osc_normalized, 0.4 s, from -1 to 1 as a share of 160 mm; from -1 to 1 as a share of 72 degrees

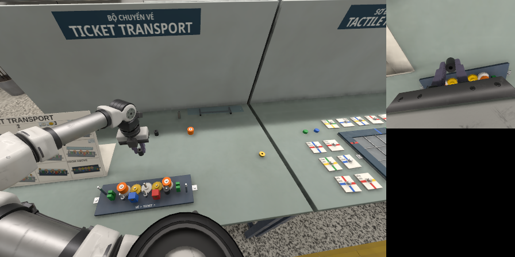R 667 173 927, 0 0 -100, 0 -100 0, 22. Base. Camera 250 -10 1470, 69 -9 -72, -12 -99 0

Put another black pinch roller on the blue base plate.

[-0.617, -0.079, 0.002, 0.004, 0.003, 0.000, 1.00, 0.000, 0.000, 0.000]
